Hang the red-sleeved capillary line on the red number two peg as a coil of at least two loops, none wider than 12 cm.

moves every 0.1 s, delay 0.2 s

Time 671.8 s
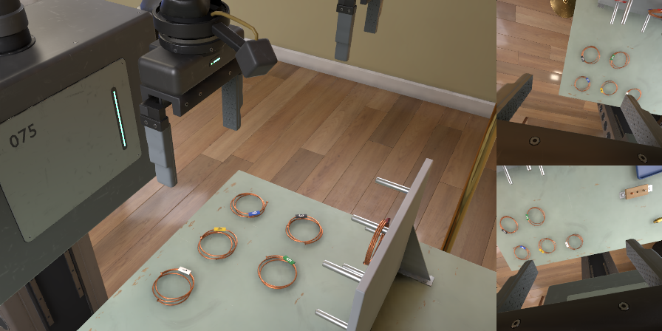C539 R486579361500600500446500416110e438499314 L543580432500600500447500415110e507508486

hold
B496500500
B487500500
B474500500
B462500500
B452500500
B445500501
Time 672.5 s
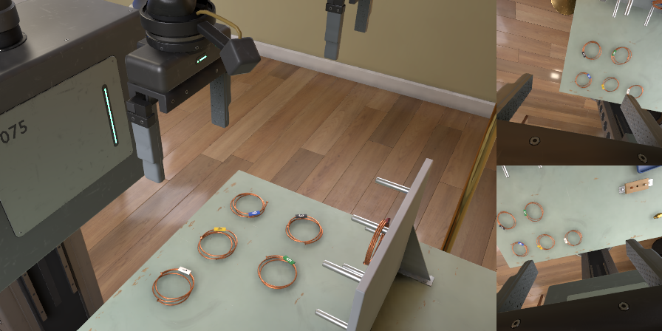C539 R478580366500600500446500416110e429499319 L535580437499600500447500416110e499508491

B440500501
B439500500
B439500500
B443500500
B450500500
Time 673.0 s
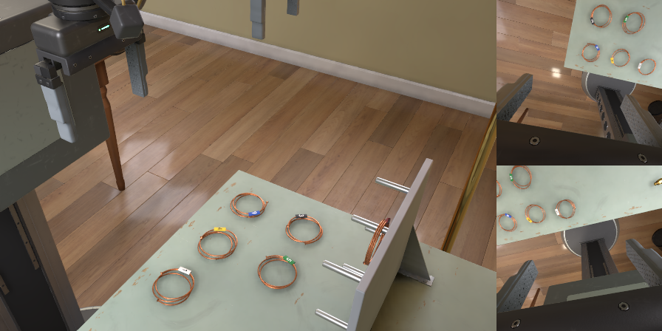C539 R450579384500600500446500416110e402499337 L506580455500600500447500415110e471508509

B459500500
B470500500
B483500500
hold
hold
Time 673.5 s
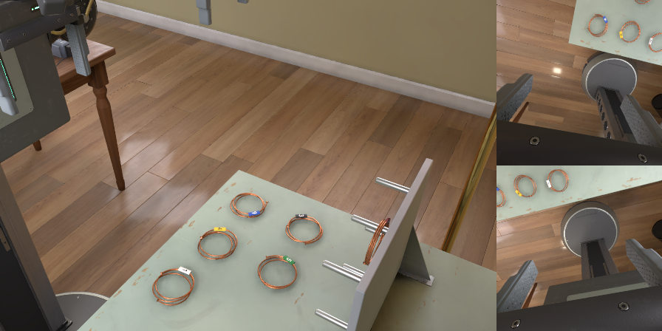C539 R432579395500600500446500416110e385499348 L488579466500600500447500415110e454509520

hold
hold
hold
L498499501
hold
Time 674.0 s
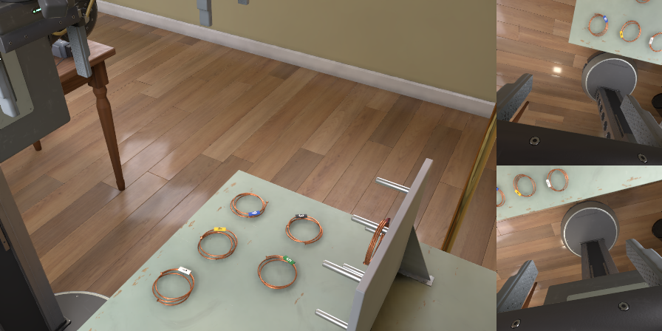C539 R433579395500600500446500416110e385499348 L489580466500600500447500415110e454508520

hold
hold
hold
hold
L499504502497501498460
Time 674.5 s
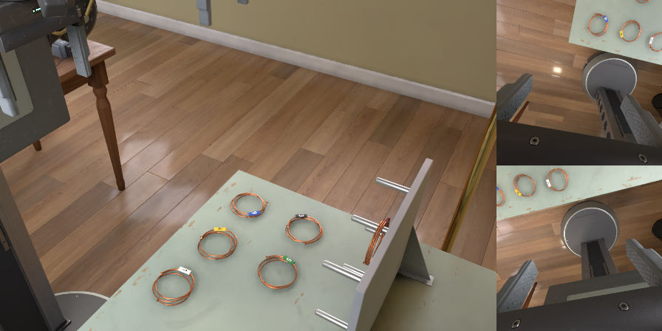C539 R433579395500600500446500416110e385499348 L489580466500600500447500415110e454508520

L500510503494501497460
L500516506490502494460
L501520507487503492460e497534544
L501523508484503491460e494542549
L502525507483504490460
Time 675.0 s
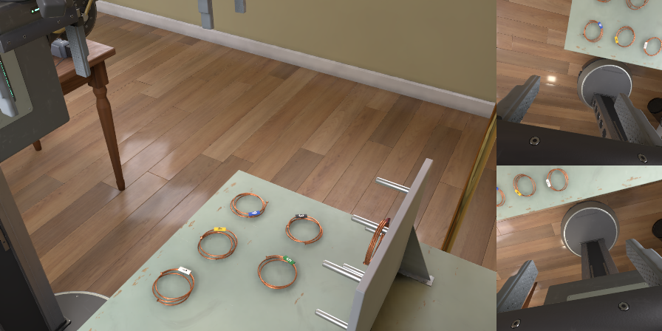C539 R433579395500600500446500416110e385499348 L489585468507599487444494417078e454518533

L506528506483504490460e503568548
L511529504484503490473e504572542
L513526500486502491500e505564529
L513519497489502492500e506552517
L512515496491501494500e504544513
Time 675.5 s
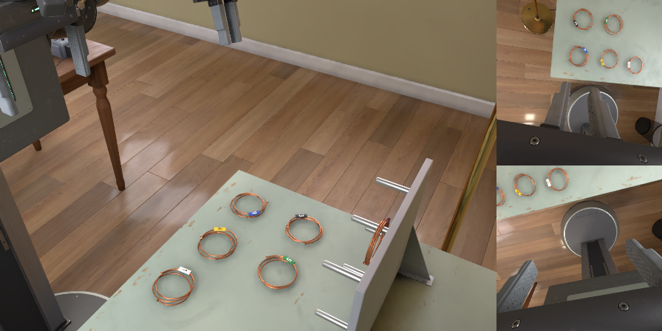C539 R433579395500600500446500416110e385499348 L493599470522589459437480425023e455550555

L515516492490501493500e498535510
L522520485488501491500e492519508
L529525479487501490500
L533526472487500490500
L534526464488499490500
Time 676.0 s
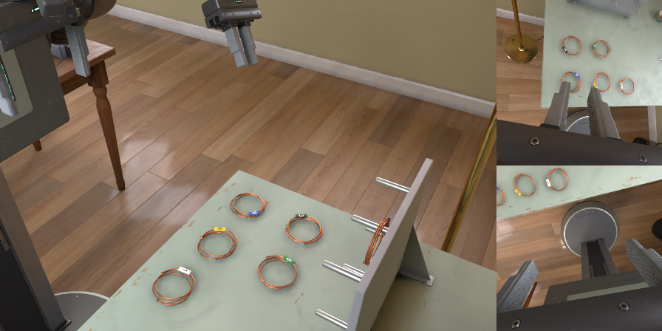C539 R433579395500600500446500416110e385499348 L503609464531576442432475431023e455565559

L532524457490499491500
L528523453492498491500
L523521451494497492500
L520520449496496492500
L517518448498496493500
